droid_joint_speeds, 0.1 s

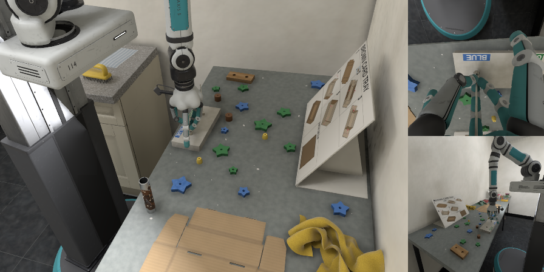R joints -41 52 131 1 -3 -4, 306 211 863, 0 0 -100, 73 68 0, 0, tips 0 -6 146, 94 -31 143, 6 6 147, -5 6 149, -93 -30 143. Torso joints 868. Base. Camera 818 -552 1568, -40 66 -64, 88 46 -7

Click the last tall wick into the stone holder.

[0.00, 0.09, -0.05, 0.00, -0.04, 0.00, 1.00, 0.000, 0.000, 0.000, 0.000, 0.000, 0.000, 0.000, 0.000, 0.000, 0.000, 0.000, 0.000, 0.000, 0.000, 0.000, 0.000, 0.000, 0.000, 0.00]
